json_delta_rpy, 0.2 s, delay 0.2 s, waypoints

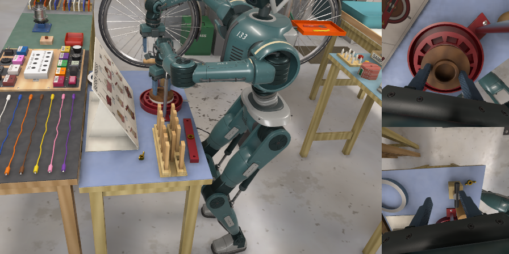R 393 -364 142, 0 0 -100, -99 -16 0, 58. L 379 -100 70, 0 0 -100, -87 -48 0, 62. Base. Camera 598 1235 872, -22 -78 -59, -98 20 9

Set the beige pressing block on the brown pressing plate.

{"right": {"position": {"x": -25.8, "y": 47.5, "z": -6.0}}, "left": {"position": {"x": 7.8, "y": 9.5, "z": 52.5}, "rotation": {"roll": 0.4, "pitch": -0.2, "yaw": 0.4}, "grip": 0.31}, "base": {"forward": -0.1, "left": -0.1, "turn_left": 0.0}}
